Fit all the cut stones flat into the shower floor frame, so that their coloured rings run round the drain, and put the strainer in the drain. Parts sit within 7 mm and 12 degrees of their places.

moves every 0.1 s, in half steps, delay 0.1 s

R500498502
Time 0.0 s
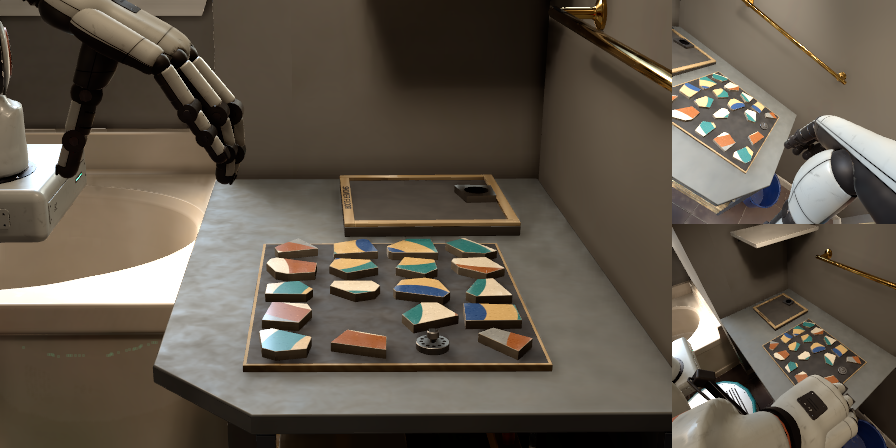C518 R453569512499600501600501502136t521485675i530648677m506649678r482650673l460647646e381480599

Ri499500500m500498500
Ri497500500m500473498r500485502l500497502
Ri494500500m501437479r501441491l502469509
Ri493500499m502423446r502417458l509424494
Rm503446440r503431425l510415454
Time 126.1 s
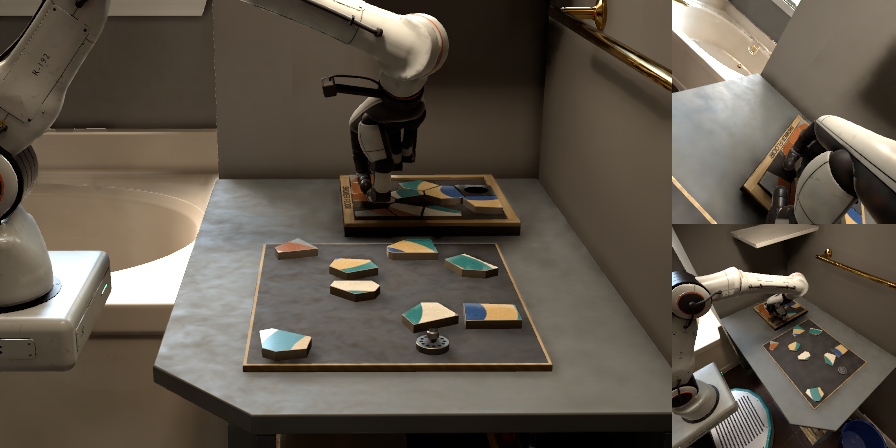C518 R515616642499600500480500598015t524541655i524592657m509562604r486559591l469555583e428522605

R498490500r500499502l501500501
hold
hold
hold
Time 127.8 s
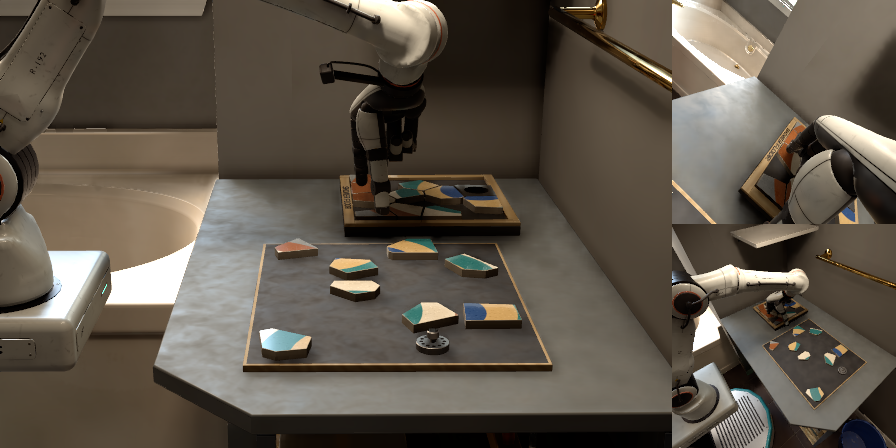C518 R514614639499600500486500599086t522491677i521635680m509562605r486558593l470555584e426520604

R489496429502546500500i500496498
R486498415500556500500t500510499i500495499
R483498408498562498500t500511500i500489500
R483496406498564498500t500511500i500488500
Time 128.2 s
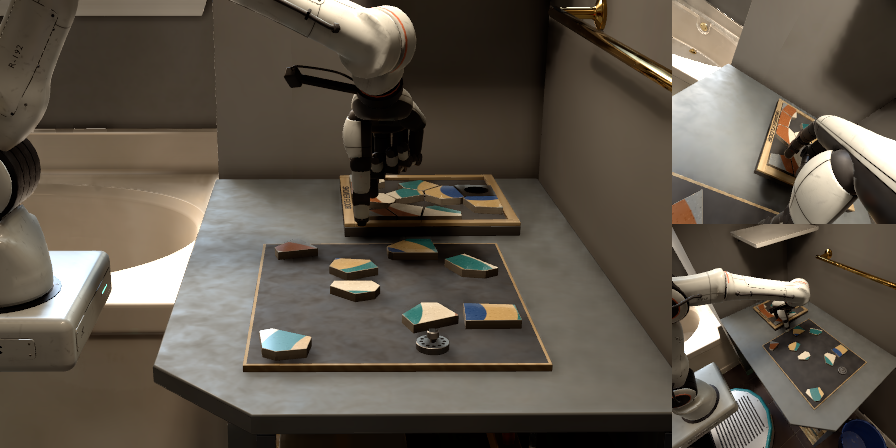C518 R512614622498600501526500596066t522507677i521625678m509562605r486558593l470555584e412514599

R483498404498564500500t500512500i500488500
R485498404498564500500t500510500i500488500
R485498408498562500500t500510500i500495500
R485504419498554500500t500503500i500496500
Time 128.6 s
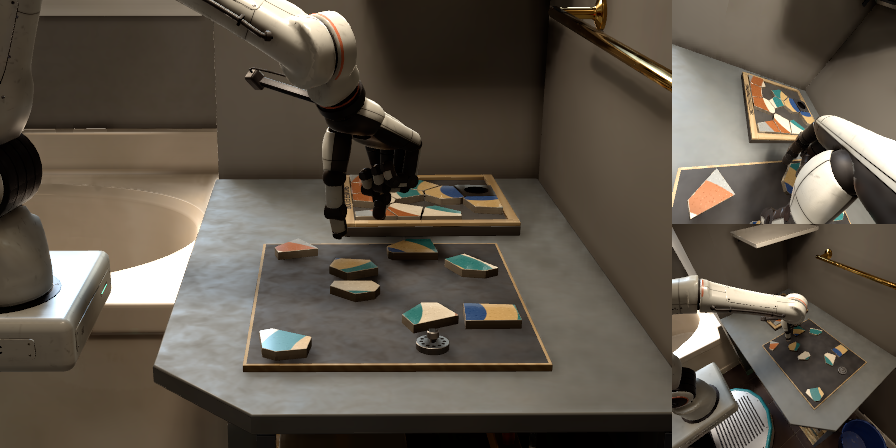C518 R509614602498600502568500573045t522520677i521611678m509562605r486558593l470555584e399510598

R489512431496544499500t500502500
R491520454496530499500i500497500
R494522473496520499500t500508499i501491499m500500497r500500498l500501498
R496516485t500502500i500498500m500500501r500499500l500501500
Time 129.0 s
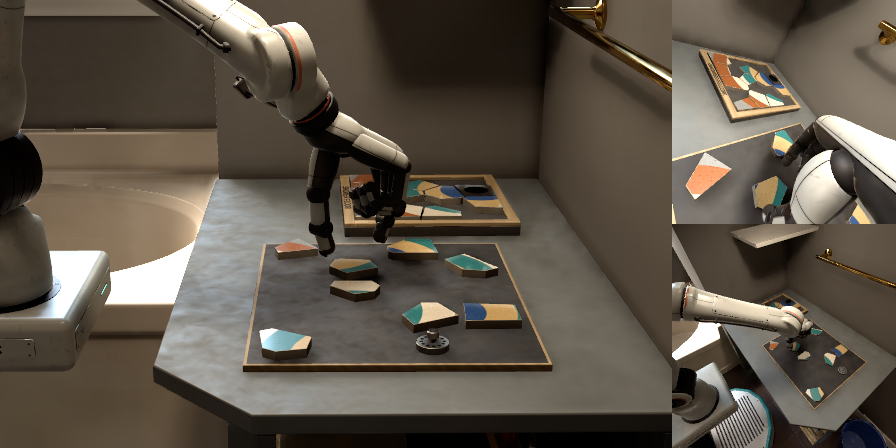C518 R507618591498600502585501553040t522523677i522607678m509562604r486558593l470555584e394509598

Ri500502500m500500501l500500501
hold
Rr500500501
Ri500501500
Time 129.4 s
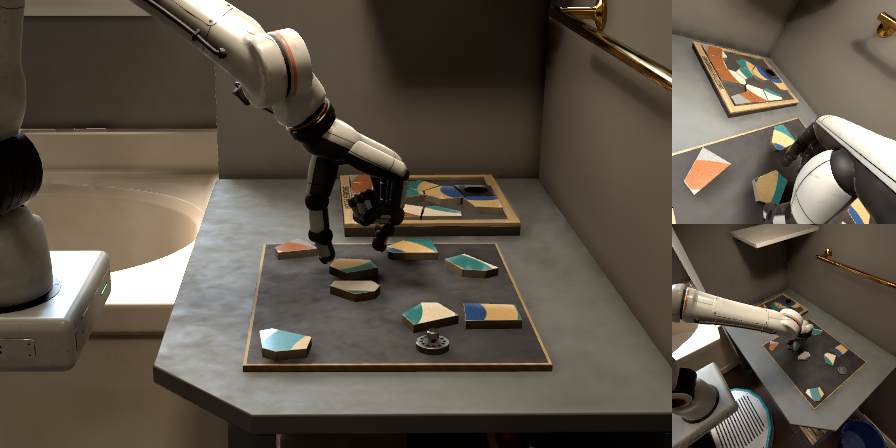C518 R507619590499600500585501553040t522524677i521609678m509562605r486557594l469555585e394509598

hold
R498504500
R498514502500502498500
R500522502
R500524500
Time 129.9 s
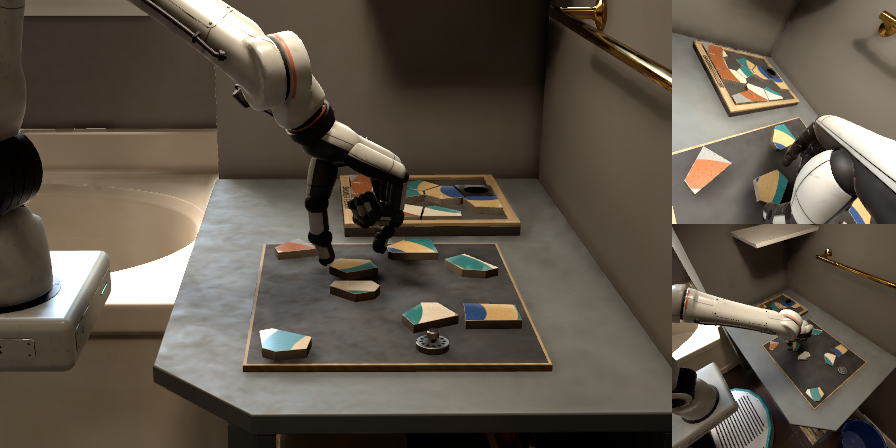C518 R507621591499600501585500552040t522524677i521609678m509562605r486557594l469555585e395509598

R498518498
R498512500
R498504500
hold
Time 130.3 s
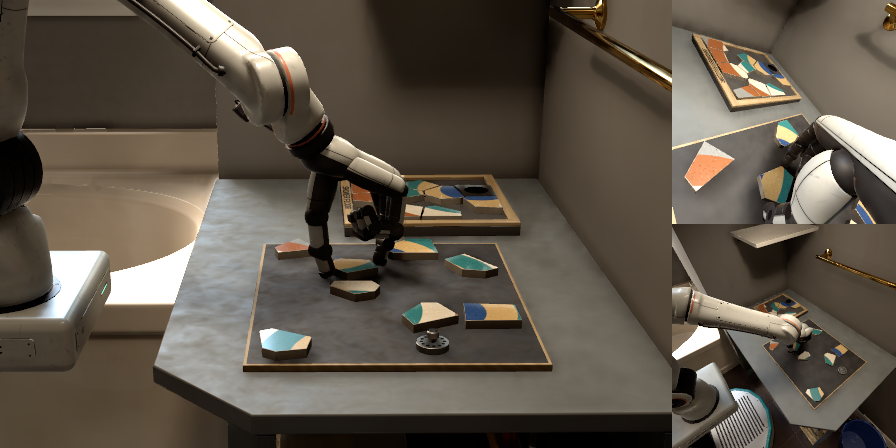C518 R507624591499600501585500552040t522524677i521609678m509562605r486557594l469555585e396510597

R498500500
hold
hold
Rt500506500i500495500
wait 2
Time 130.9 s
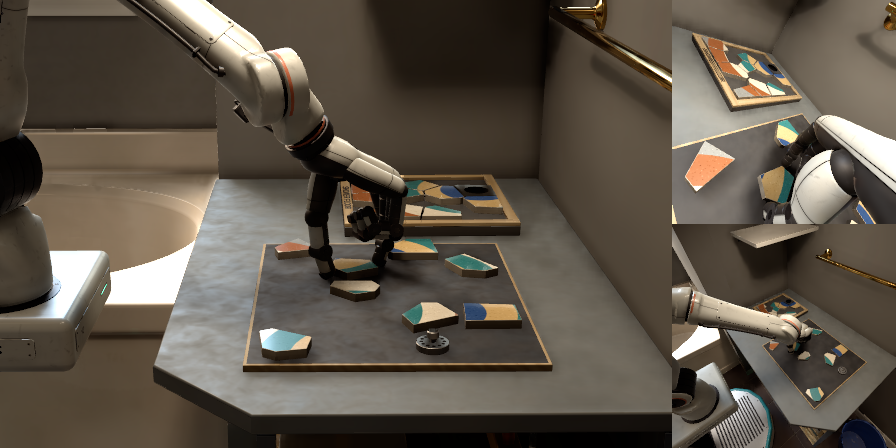C518 R507624591499600500585500552035t522527677i522606678m509562605r486557594l469555585e396510597

Rt500505500i500496500
Rt500505500i499500500
Rt500504499i500497499r500500499l501500499
Rt500509499i501492499m500500497r500501497l501500497
Rt501514497i502485498m500499495r500500496l501501496
Rt501515497r500500496l501501496
Rt501516497i501485497m500500495r500500496l501501496
